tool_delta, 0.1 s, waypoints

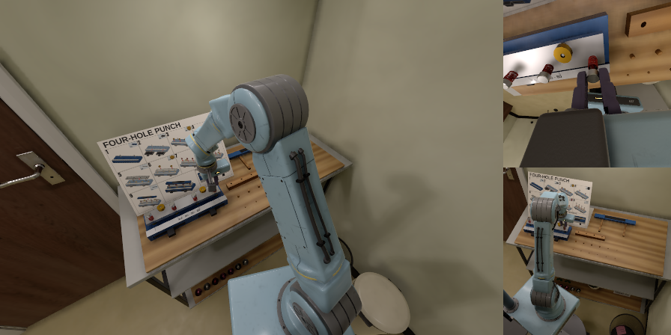R -155 530 438, -2 100 -2, 85 3 52, 16. Head -12 45. Camera 642, 0 71 71, 100 0 0

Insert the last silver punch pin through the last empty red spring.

R500500502500500500484 E504501
